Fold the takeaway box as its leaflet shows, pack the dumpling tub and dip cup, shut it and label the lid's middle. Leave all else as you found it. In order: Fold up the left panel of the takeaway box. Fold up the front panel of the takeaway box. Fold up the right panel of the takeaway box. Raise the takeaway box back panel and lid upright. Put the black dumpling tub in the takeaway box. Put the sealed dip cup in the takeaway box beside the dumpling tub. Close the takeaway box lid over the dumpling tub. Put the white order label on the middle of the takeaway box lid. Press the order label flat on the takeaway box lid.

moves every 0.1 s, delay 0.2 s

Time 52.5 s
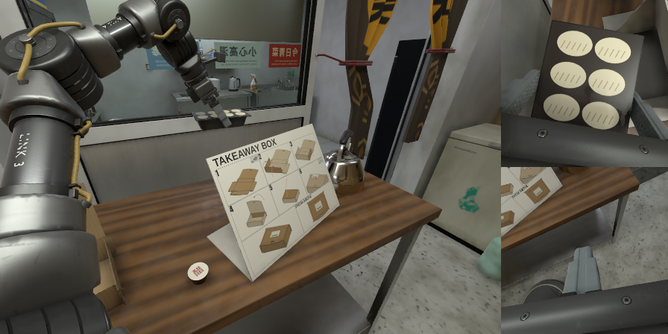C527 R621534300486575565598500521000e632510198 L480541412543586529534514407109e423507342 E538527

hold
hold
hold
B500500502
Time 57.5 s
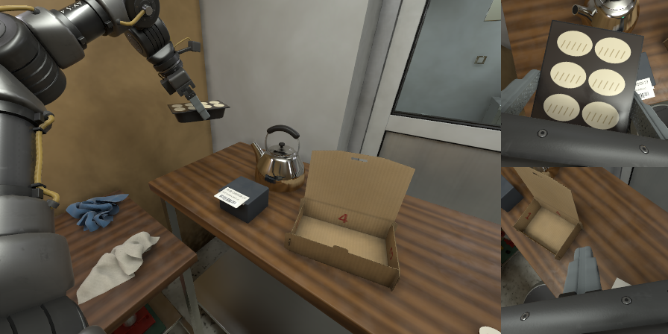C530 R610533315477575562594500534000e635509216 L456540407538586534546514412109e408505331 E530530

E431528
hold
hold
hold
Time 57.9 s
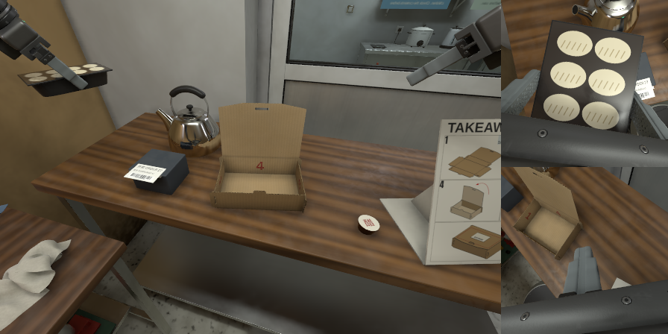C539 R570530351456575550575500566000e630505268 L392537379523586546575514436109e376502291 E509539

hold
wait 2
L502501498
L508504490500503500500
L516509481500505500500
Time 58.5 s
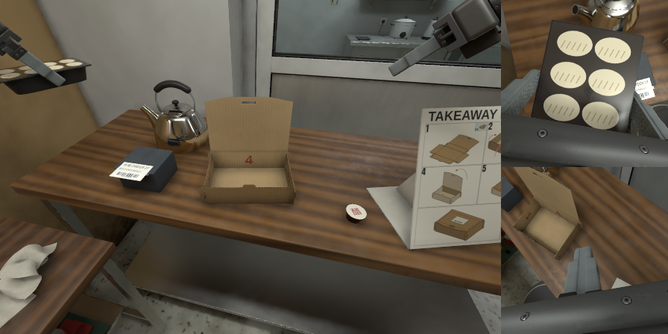C540 R566529353454575548573500569000e628505272 L387536376521586547577514438109e374502287 E507539

L525514473500507500500
L531517469500509500500
L537519468500511499500
L542521470500512499500
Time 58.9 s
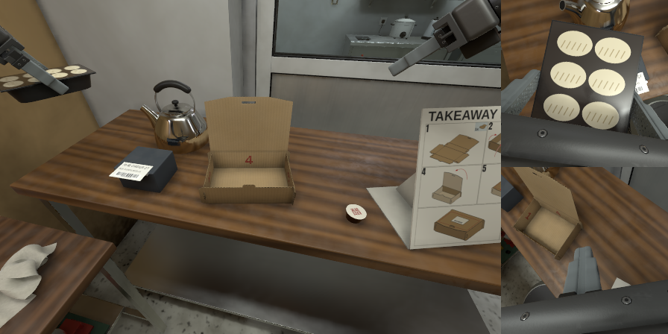C540 R566529353454575548573500569000e628505272 L391539371523586546574515435109e368505282 E507539

L547523473500513499500
L549524477499513500500e496508501
L550525482499512500500e501503506
L552525486499512500500e505501511
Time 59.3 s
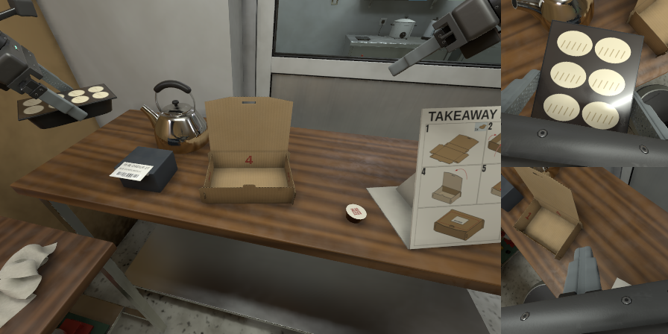C540 R566529353454575548573500569000e628505272 L410548358531585542562515423109e361513279 E507539

L553525490500512499500e509500516
L553524492500512499500
L553524494500512499500
L554524496500512499500
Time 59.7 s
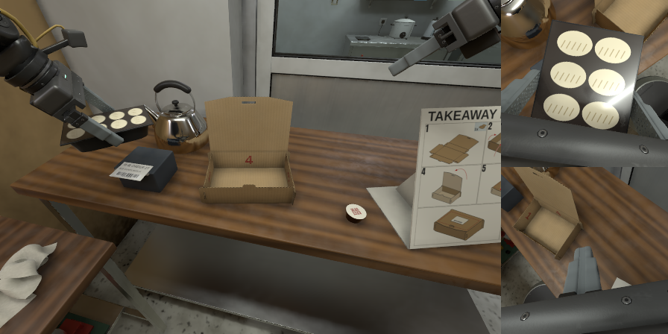C540 R566529353454575548573500569000e628505272 L430558351537586536548515414109e363513283 E507539

L554524499500512500500
L553524502500512500500e530495532
L553524506500512500500e534496533
L552522510500512499500e537499534
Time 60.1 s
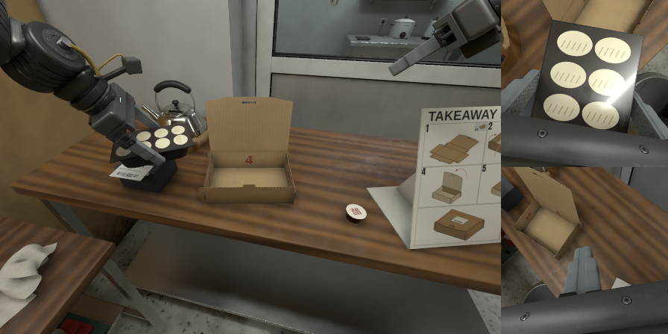C540 R566529353454575548573500569000e628505272 L451568350542586529534515407109e371512294 E507539

L552521514500512499500e540502535
L550521518500512499500e542505534
L546519521500511500500
L542517522500510500500
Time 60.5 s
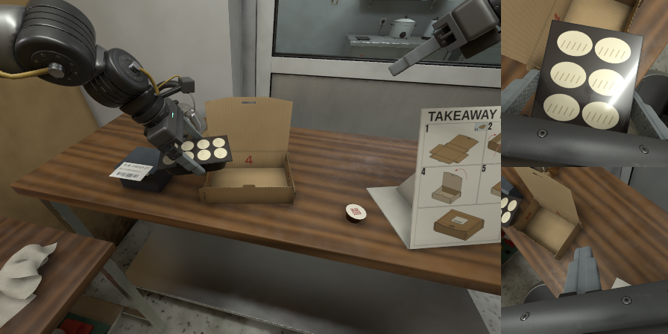C540 R566529353454575548573500569000e628505272 L470576352546586522519515403109e385512308 E507539

L536514520501508500500
L528511516501507499500
L516506510
hold
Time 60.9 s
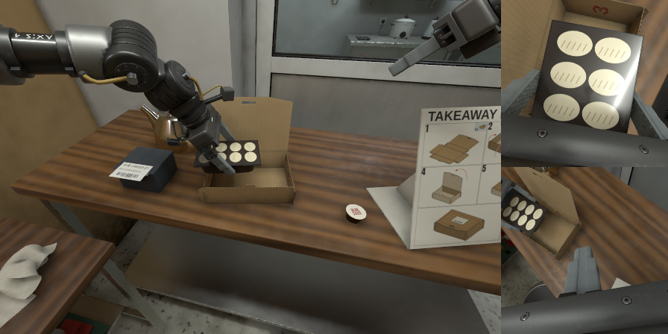C540 R566529353454575548573500569000e628505272 L490584361549586514503514401109e402515319 E507539

L500500500500500500500
hold
hold
L500509503
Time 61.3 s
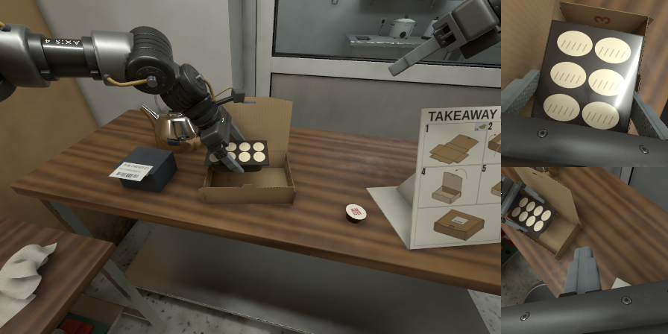C540 R566529353454575548573500569000e628505272 L494585364550586513500515401109e406516321 E507539

L500518505
L500527505
L499530504
L499534503
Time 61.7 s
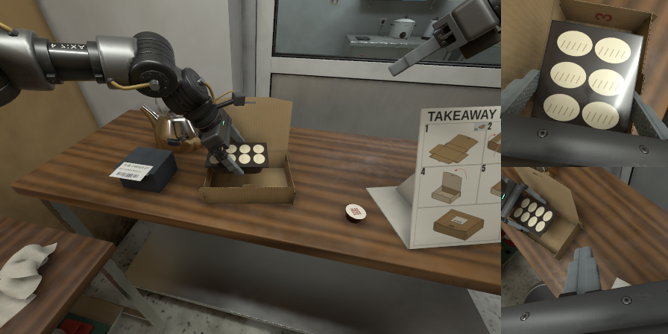C540 R566529353454575548573500569000e628505272 L494587364550586513500515401109e406518322 E507539

L500534501
L500528500e502512505
L500518500
L499508500
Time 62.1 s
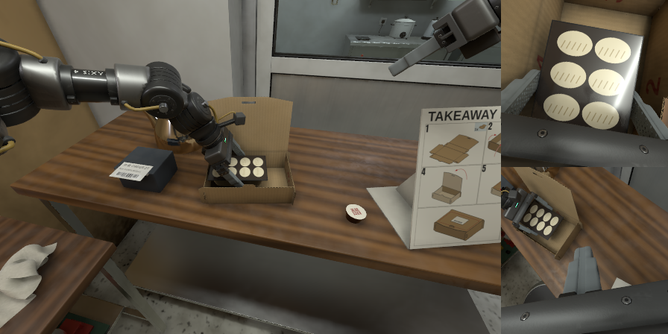C540 R566529353454575548573500569000e628505272 L494602366550586512500515401109e407526326 E507539

L499503499
hold
hold
hold
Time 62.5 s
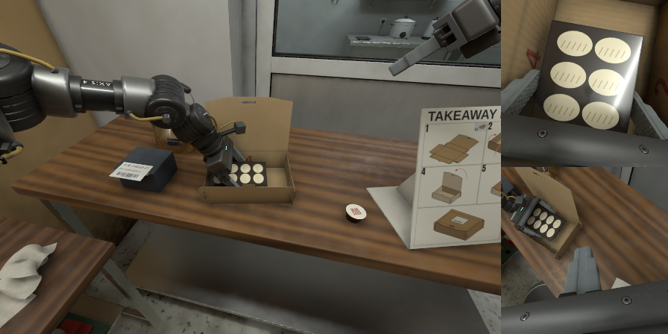C540 R566529353454575548573500569000e628505272 L494606366550586513500515401109e407528327 E507539

L500502500500500500510
hold
L500495499
L500483497
L500467495
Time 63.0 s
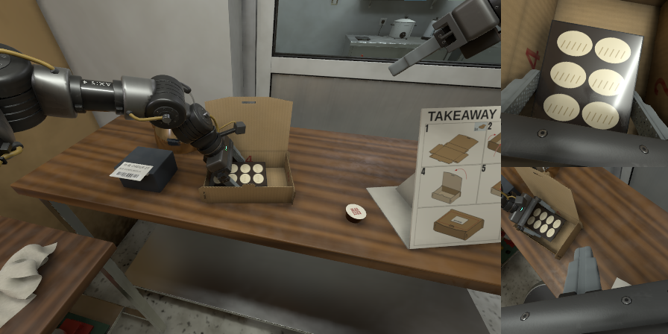C540 R566529353454575548573500569000e628505272 L494606366550586512500514401110e408528327 E507539

L500457493
L509458489500499500500
L524468484499499500500
L540484479497498500465
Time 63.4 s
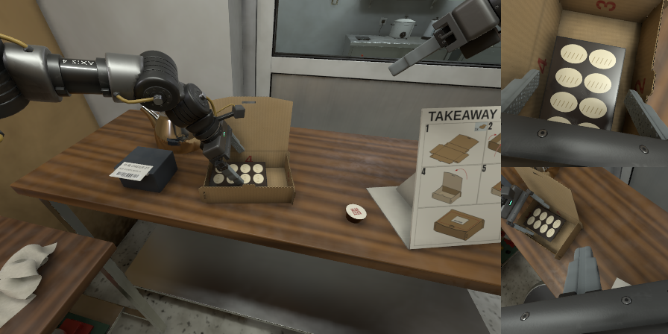C540 R566529353454575548573500569000e628505272 L494592364550586513500515401110e406521324 E507539

L549498477497498500500
L552507477497498500500e543497508
L553509476497498500500e546498507
L553508476497497500500e547501506
